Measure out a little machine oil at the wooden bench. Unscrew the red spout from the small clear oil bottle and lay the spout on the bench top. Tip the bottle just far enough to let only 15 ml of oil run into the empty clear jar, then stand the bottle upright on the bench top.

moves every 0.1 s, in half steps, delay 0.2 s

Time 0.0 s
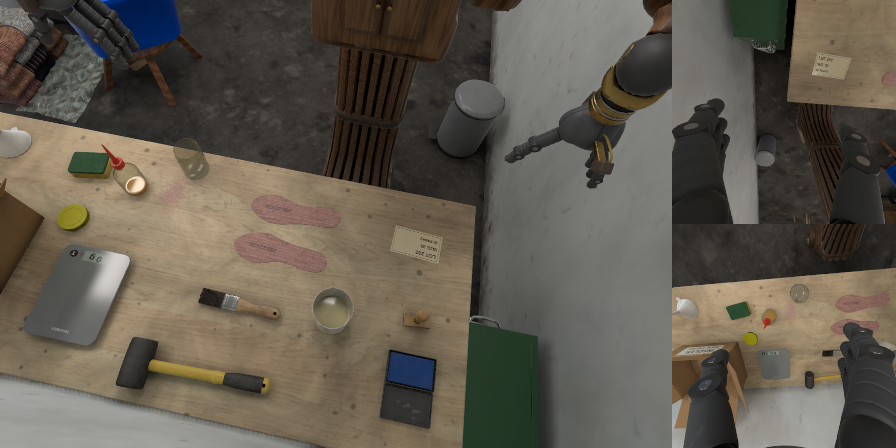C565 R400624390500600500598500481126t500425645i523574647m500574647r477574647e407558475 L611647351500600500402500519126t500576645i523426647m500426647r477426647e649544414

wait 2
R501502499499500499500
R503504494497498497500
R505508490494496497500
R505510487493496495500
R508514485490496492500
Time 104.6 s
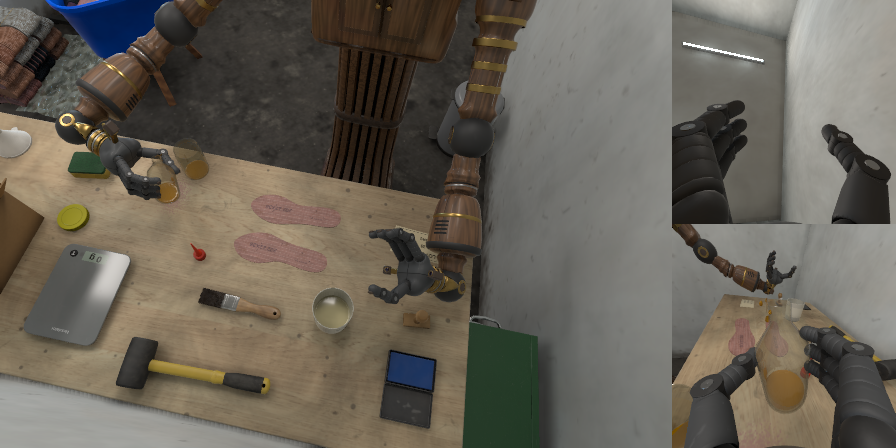C565 R414693363587514453457478413048t500466644i523526646m500531646r477531646e413668459 L532673310424436500483519403088t500554645i523448646m500449647r477448647e589678388

R503566473520510490500
R502562485512506495500
R502552496
R499538501
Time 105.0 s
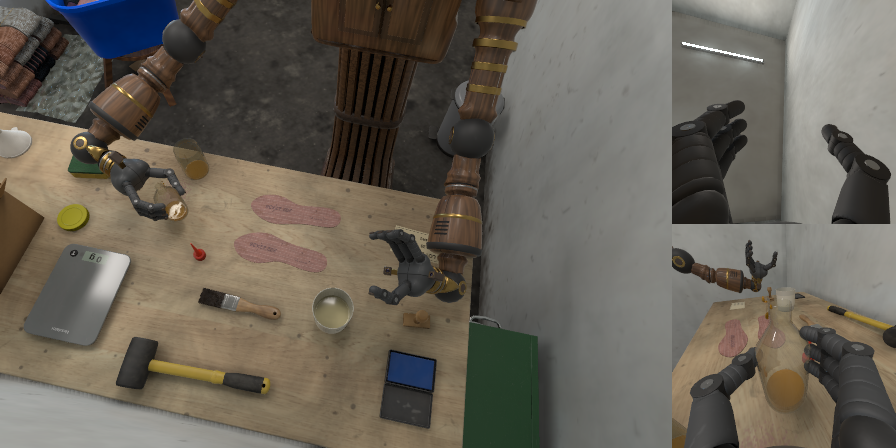C565 R414707356585514449449497414048t500466644i523526646m500531646r477531646e418671449 L533673310424436500484519403088t500554645i523448646m500449647r477448647e589678388

R500530503
R500520503
R501512501500500500500
hold
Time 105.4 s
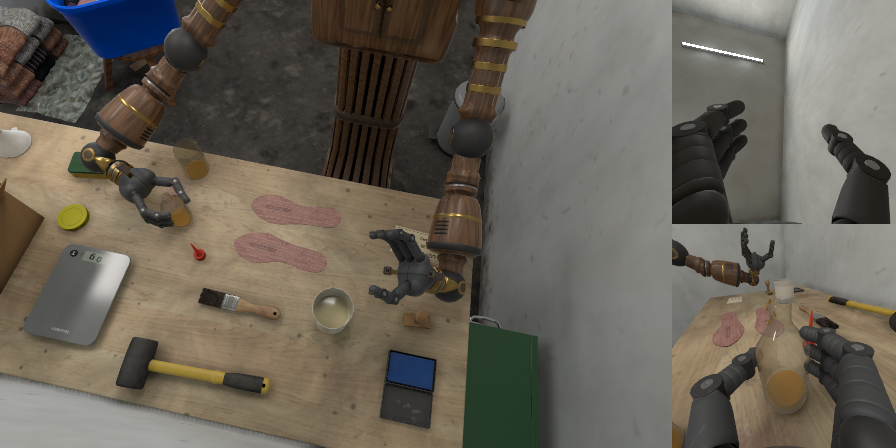C565 R414714356585514448448497414048t500466644i523526646m500531646r477531646e421671441 L532673310424436500484519403088t500554645i523448646m500449647r477448647e589678388

hold
hold
R500498503 L501498501
R499498501 L500498500
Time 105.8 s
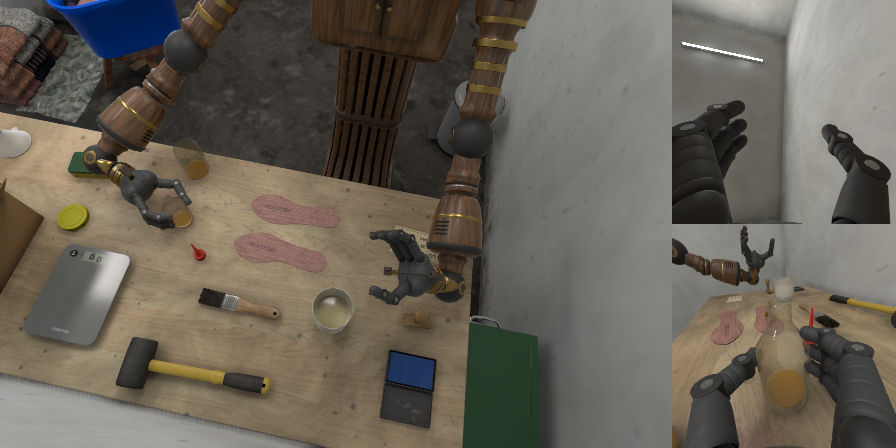C565 R414716356585514449448497414048t500466644i523526646m500531646r477531646e421670439 L533673310424435500484519403088t500554645i523448646m500449647r477448647e589678388

R497500500 L499500499
L497500500
hold
R500502503
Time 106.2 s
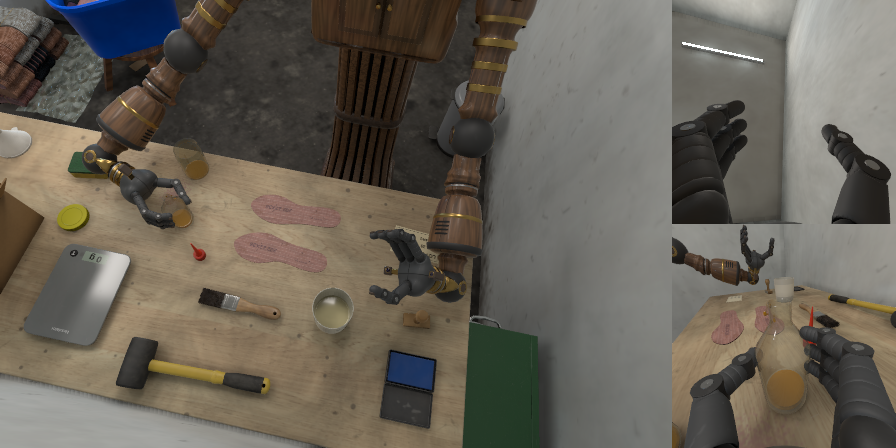C565 R414716356585514448448497415048t500466644i523526646m500531646r477531646e421670439 L533673310424436500484519403088t500554645i523448646m500449647r477448647e589677388

R501506501 L501500501
R500508500
R500500500500500500500
hold
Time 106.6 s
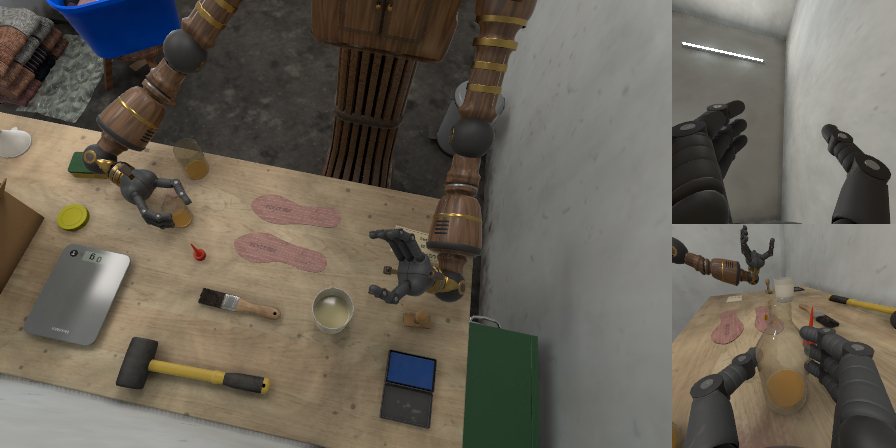C565 R414716356585514448448497414048t500466644i523526646m500531646r477531646e421670438 L533673310424435500484519403088t500554645i523448646m500449647r477448647e589677388

hold
R500500503
L500498503
hold
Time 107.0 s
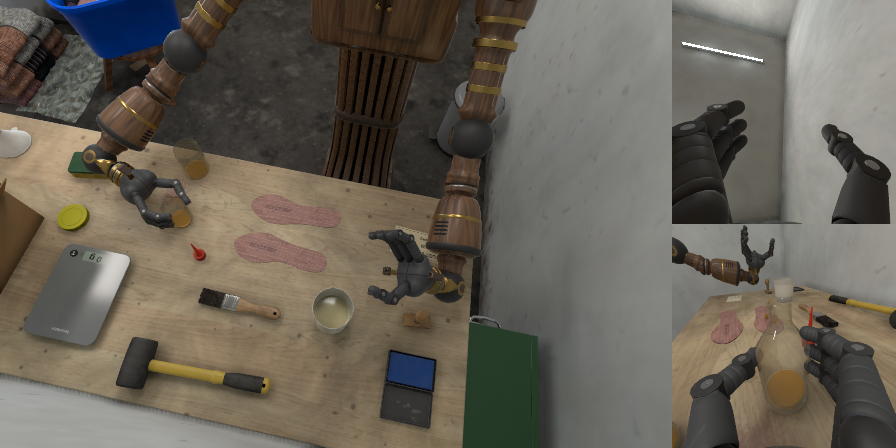C565 R414716357584514448448497415048t500466644i523526647m500531646r477531646e421670439 L532673310424435500483519403088t500554645i523448646m500449647r477448647e589677388

Rm500489498r500488498
R501500499t500509498i500495499m500495499r500494499 L501500499
Rt500499500i500501500m500501500r500501500
Rt500498500i500502500m500502500r500502500
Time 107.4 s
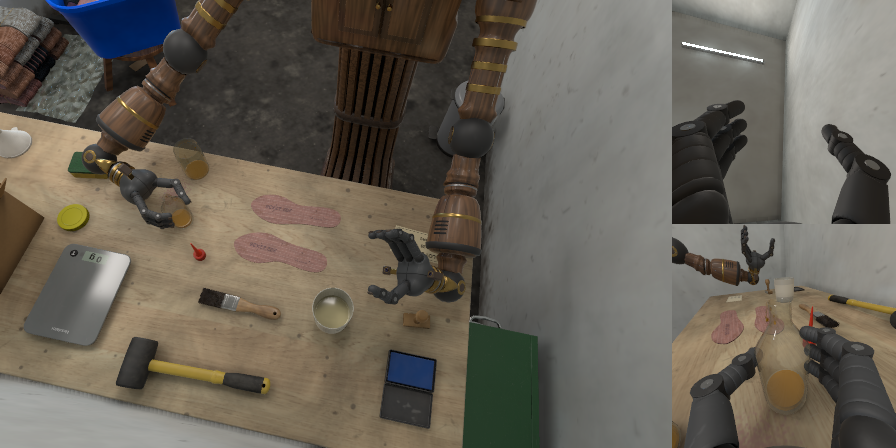C565 R414716356585514448448497414048t500466644i523526647m500531646r477531646e421670438 L532673310424435500484519403088t500554645i523448646m500449647r477448647e589678388

Rt500498500i500503500m500503500r500503500
Rt500497500i500504500m500503500r500503500
Rt500492500i500514500m500508500r500508500
Rt500482500i500522499m500516500r500516500
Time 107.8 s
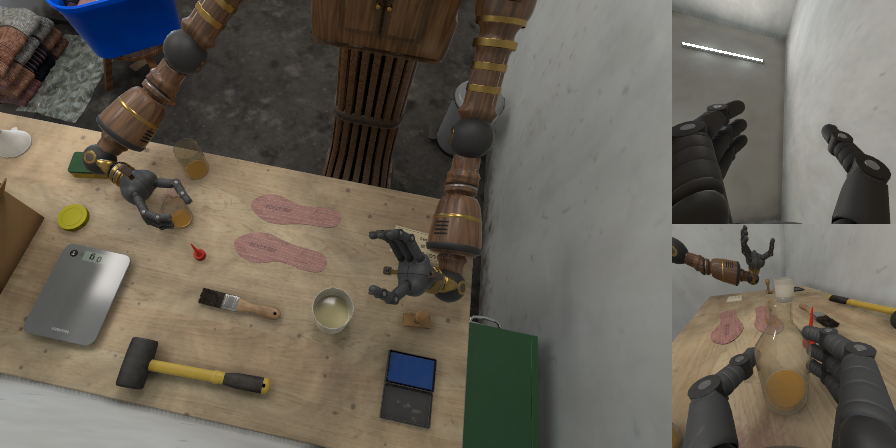C565 R414716356585514448448497414054t500463645i523529647m500534646r477534647e421670438 L532673310424435500484519403088t500554645i523448646m500449647r477448647e589677388

Rt500483500i500521500m500517500r500517500
Rt500488500
Rt500495500i500506500
hold
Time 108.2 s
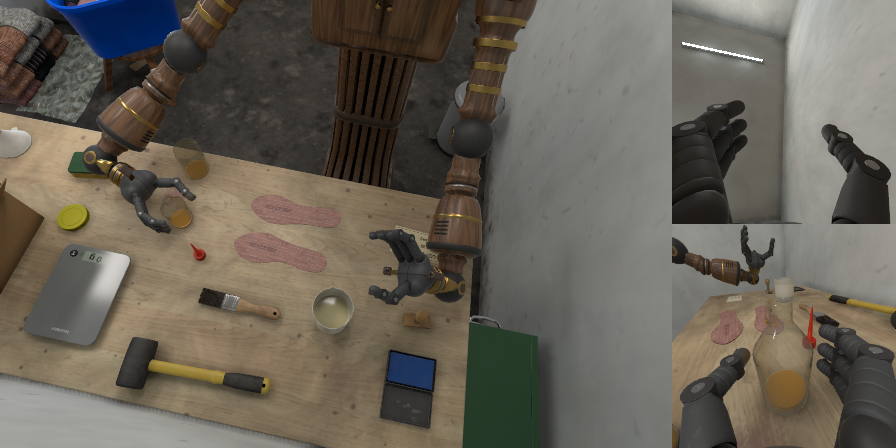C565 R414716356585514448448497414079t500451645i523547647m500547647r477547647e421670438 L532673310424435500484519403088t500554645i523448646m500449647r477448647e589677388

R498498504 L498496504
hold
R497500503
L497502497
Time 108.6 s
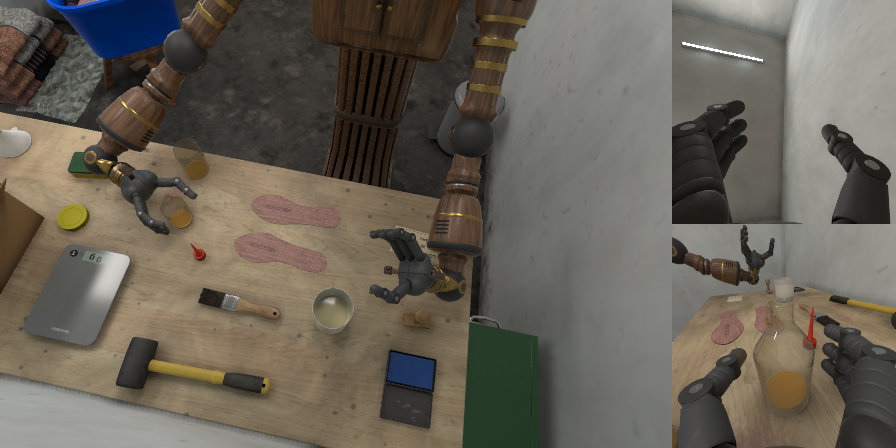C565 R414716356585514448448497414089t500446645i523553647m500553647r477553647e421670438 L533673310424435500484519403088t500554645i523448646m500449647r477448647e589677388

hold
hold
hold
R497496503
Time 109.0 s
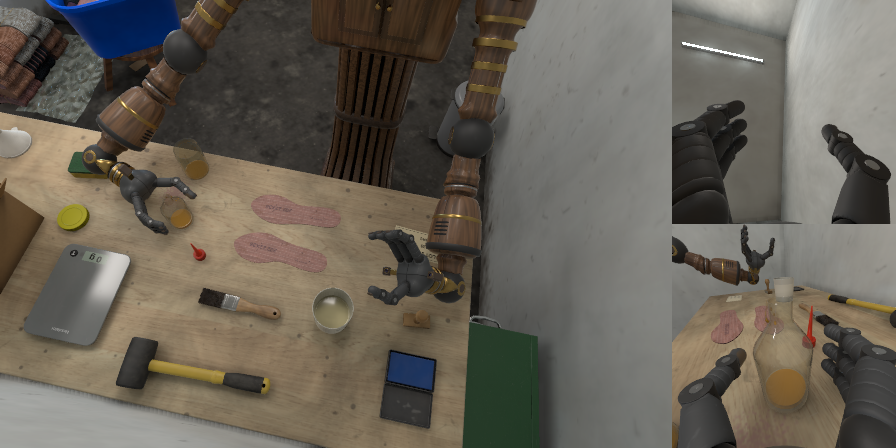C565 R414717356584514448448497415089t500446645i523553647m500553647r477553647e421670438 L532673310424435500484519403088t500554645i523448646m500449647r477448647e589677388

R491492505
R481480512503500500500
R471466518
R465454521
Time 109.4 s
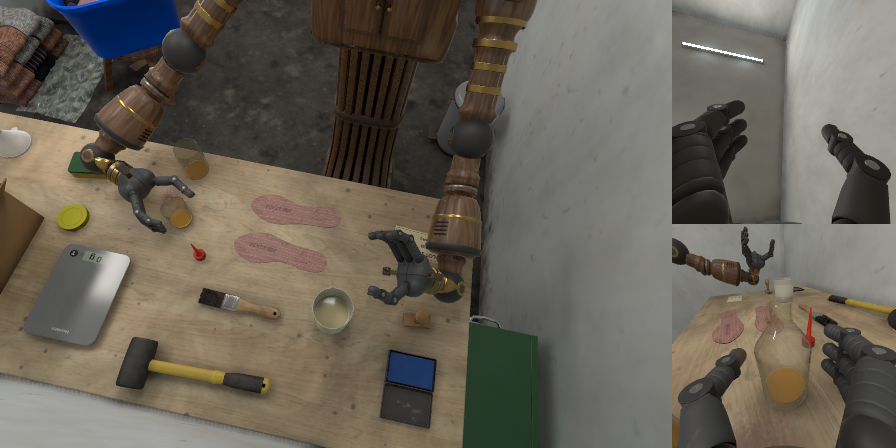C565 R412715357584514448448497415089t500446645i523553647m500553647r477553647e421669439 L532673310424436500483519403088t500554645i523448646m500449647r477448647e589677388

R471442516
R480434510
R484430509
R484432509
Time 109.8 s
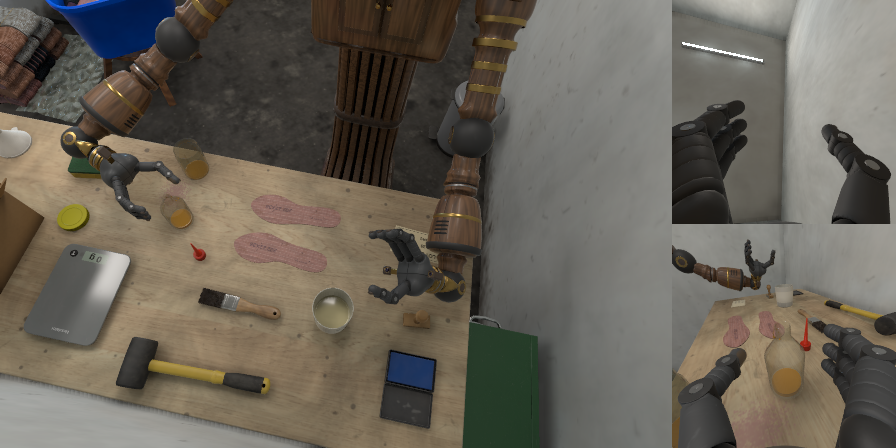C565 R406705361584515449448498414089t500446645i523553647m500553647r477553647e416668445 L532673310424436500484519403088t500554645i523448646m500449647r477448647e589677388

R487436509
R488450508
R493468507
R496484504
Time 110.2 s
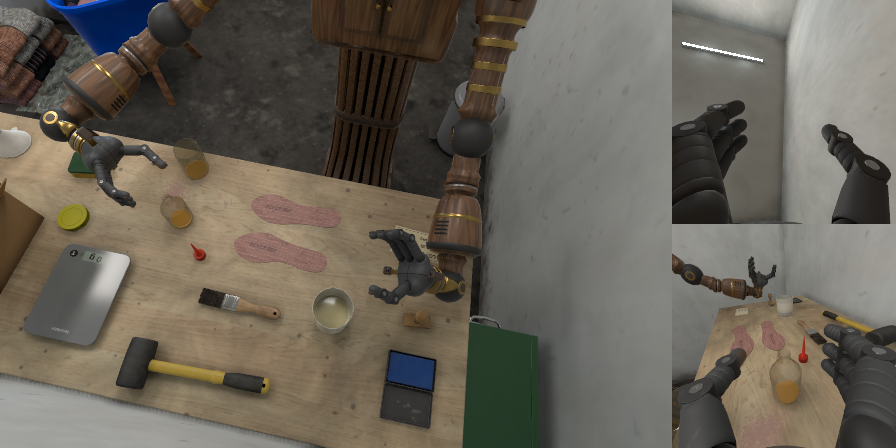C565 R403690363584515449448498414089t500446645i523553647m500553647r477553647e411665454 L532673310424435500484519403088t500554645i523448646m500449647r477448647e589677388

R499494501
hold
hold
hold
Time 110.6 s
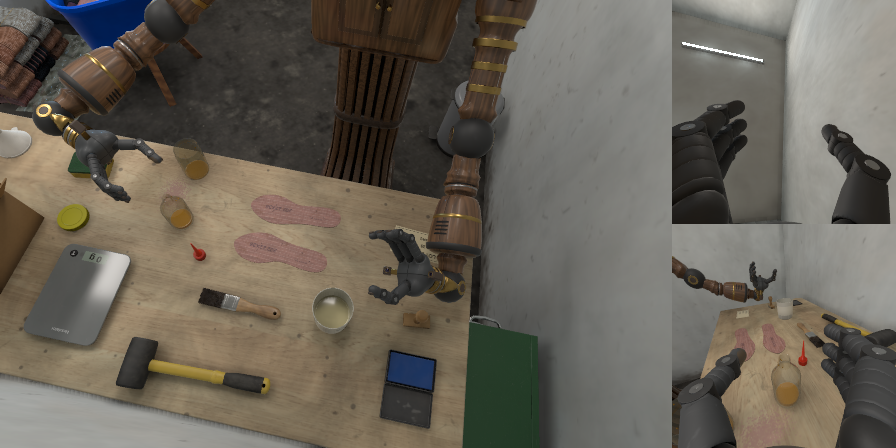C565 R402687363584514449448498414089t500446645i523553647m500553647r477553647e409663456 L532673310424435500484519403088t500554645i523448646m500449647r477448647e589677388

hold
L500498503
R501498504
R500498503
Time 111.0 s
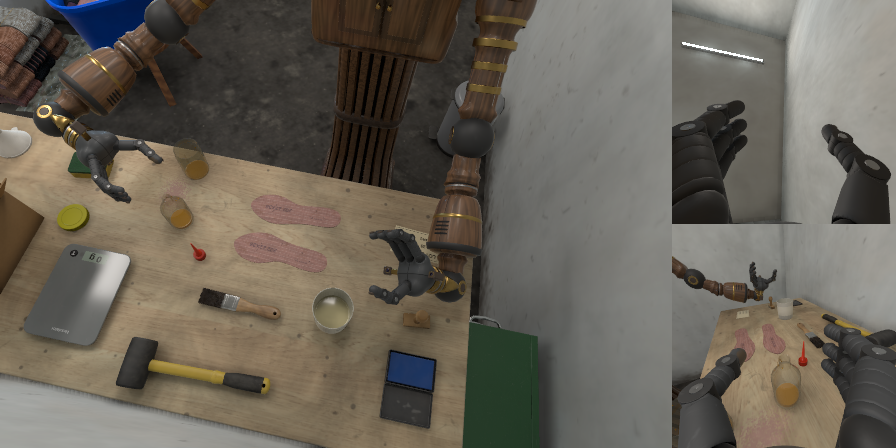C565 R402687363585514449448498414089t500446645i523553647m500553647r477553647e410663456 L533673310424435500484519403088t500554645i523448646m500449647r477448647e589677388

R499500501 L499500499
hold
hold
hold
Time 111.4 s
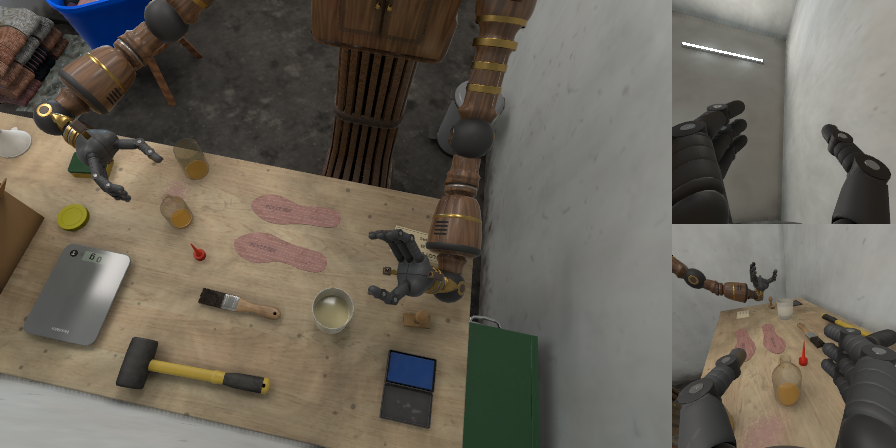C565 R402687364584514448448498415089t500446645i523553647m500553647r477553647e409663456 L532673310424435500484519403088t500554645i523448646m500449647r477448647e589677388

hold
R501498499
hold
hold
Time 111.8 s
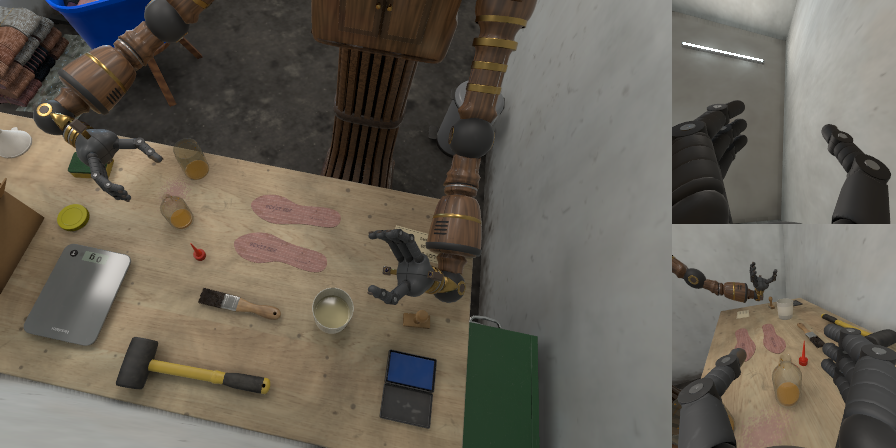C565 R402687364584514448448498415089t500446645i523553647m500553647r477553647e409663456 L532673310424435500484519403088t500554645i523448646m500449647r477448647e589677388

hold
hold
hold
R501500499
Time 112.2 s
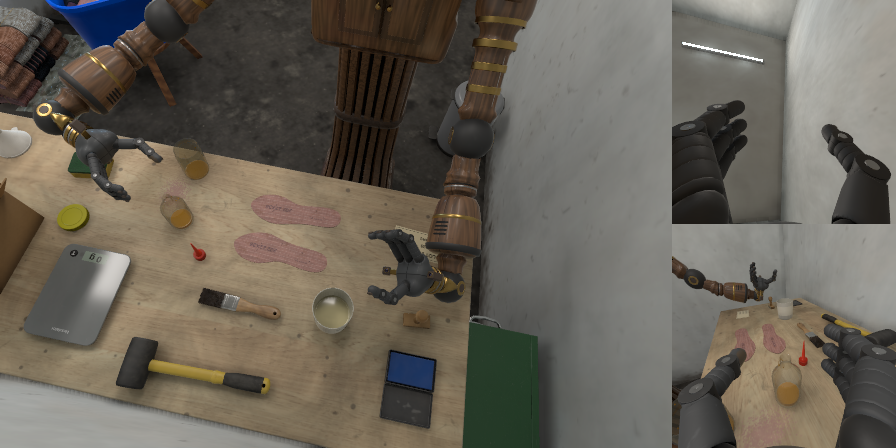C565 R402687364584514448448498415089t500446645i523553647m500553647r477553647e409663457 L532673310424435500483519403088t500554645i523448646m500449647r477448647e589677388

hold
L501500499
hold
hold
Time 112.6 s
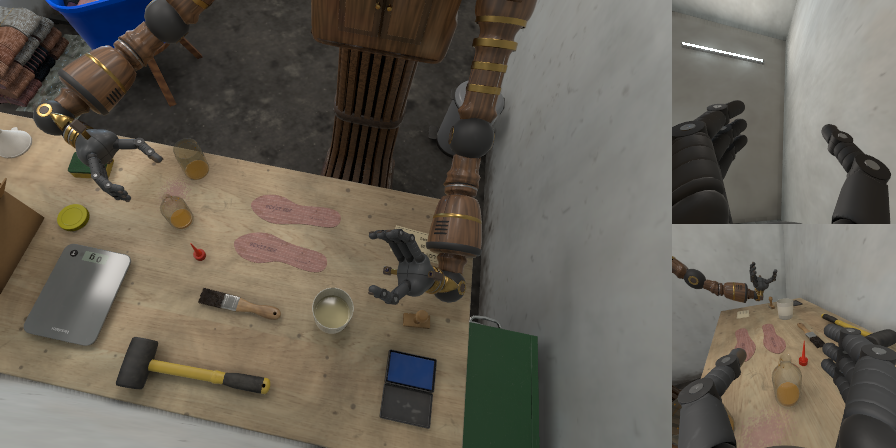C565 R402687364585514449448498414089t500446645i523553647m500553647r477553647e409663456 L532673310424436500484519403088t500554645i523448646m500449647r477448647e589678388

hold
hold
hold
hold
hold
hold
hold
R501498504
R498498504
hold
hold
R500500500
hold
hold
hold
R503500500 L503498503
hold
R501498499
hold
R501500499
hold
hold
hold
L499500501
hold
hold
hold
hold
hold
R500498500
hold
hold
hold
hold
R501498504
hold
hold
L497500497
hold
hold
hold
hold
L504500502
R501500499
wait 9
R501498501 L500498503
L501500499
hold
R501500499
hold
L500498503
hold
hold
hold
hold
hold
hold
hold
hold
R500498503 L500498503
R500498503
R499498501
R497500500
L499500501
hold
hold
hold
L503500500
hold
hold
L501498501
R501498501
hold
R501498499 L501498501
R502500496 L501500499
hold
hold
hold
hold
L500498500
L499500499
hold
hold
hold
hold
hold
L499498501
L497500500
L497500500
hold
hold
hold
hold
hold
R503498500 L503498503
R503498500
hold
R503500497
hold
L501498501
hold
R499498501
R499498501 L499500501
hold
hold
L500498500
hold
hold
hold
hold
hold
L501498504
R501498501
R500500500
hold
R499500501
hold
hold
hold
R501500499
hold
hold
L500498500
done
